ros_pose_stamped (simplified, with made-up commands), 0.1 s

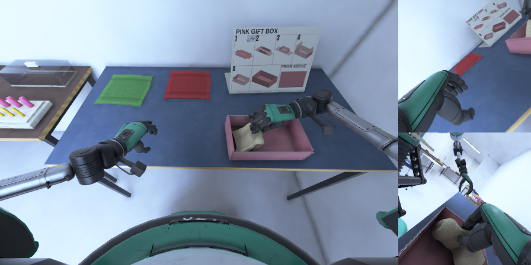R 426 -215 100, -5 49 -87, -9 86 50, 6, tips 13 30 124, 18 51 126, 3 52 126, -13 48 122, -28 88 109. L 377 170 115, 31 -14 -94, -91 25 -34, 45, tips 15 -17 124, 21 -77 125, 4 -77 125, -13 -77 122, -27 -79 109. Base. Head 0 52. Camera 103 0 566, 56 0 -83, 0 -100 0
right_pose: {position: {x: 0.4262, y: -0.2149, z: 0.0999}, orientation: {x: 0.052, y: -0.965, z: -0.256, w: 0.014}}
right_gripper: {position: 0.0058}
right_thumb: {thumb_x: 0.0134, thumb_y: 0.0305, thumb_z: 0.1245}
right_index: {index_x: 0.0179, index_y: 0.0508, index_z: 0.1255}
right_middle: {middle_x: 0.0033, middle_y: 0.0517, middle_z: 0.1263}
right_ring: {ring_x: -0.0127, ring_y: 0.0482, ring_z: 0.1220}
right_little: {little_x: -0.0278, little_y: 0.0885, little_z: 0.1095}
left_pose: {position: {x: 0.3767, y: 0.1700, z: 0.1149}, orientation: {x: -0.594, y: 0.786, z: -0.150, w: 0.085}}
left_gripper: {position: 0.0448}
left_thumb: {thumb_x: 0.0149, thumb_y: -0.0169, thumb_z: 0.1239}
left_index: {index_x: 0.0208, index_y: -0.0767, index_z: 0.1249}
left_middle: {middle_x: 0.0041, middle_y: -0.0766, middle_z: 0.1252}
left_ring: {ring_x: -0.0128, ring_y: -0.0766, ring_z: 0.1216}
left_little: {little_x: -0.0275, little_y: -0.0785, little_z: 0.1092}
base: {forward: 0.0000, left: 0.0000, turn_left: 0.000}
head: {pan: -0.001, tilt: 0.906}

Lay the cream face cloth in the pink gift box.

right_pose: {position: {x: 0.4275, y: -0.2285, z: 0.0940}, orientation: {x: 0.052, y: -0.966, z: -0.254, w: 0.014}}
right_gripper: {position: 0.0000}
right_thumb: {thumb_x: 0.0178, thumb_y: 0.0548, thumb_z: 0.1164}
right_index: {index_x: 0.0194, index_y: 0.0369, index_z: 0.1208}
right_middle: {middle_x: 0.0041, middle_y: 0.0448, middle_z: 0.1222}
right_ring: {ring_x: -0.0123, ring_y: 0.0475, ring_z: 0.1216}
right_little: {little_x: -0.0276, little_y: 0.0894, little_z: 0.1095}
left_pose: {position: {x: 0.3767, y: 0.1702, z: 0.1149}, orientation: {x: -0.594, y: 0.786, z: -0.150, w: 0.085}}
left_gripper: {position: 0.0447}
left_thumb: {thumb_x: 0.0150, thumb_y: -0.0167, thumb_z: 0.1240}
left_index: {index_x: 0.0209, index_y: -0.0769, index_z: 0.1250}
left_middle: {middle_x: 0.0038, middle_y: -0.0771, middle_z: 0.1251}
left_ring: {ring_x: -0.0130, ring_y: -0.0768, ring_z: 0.1214}
base: {forward: 0.0000, left: 0.0001, turn_left: 0.000}
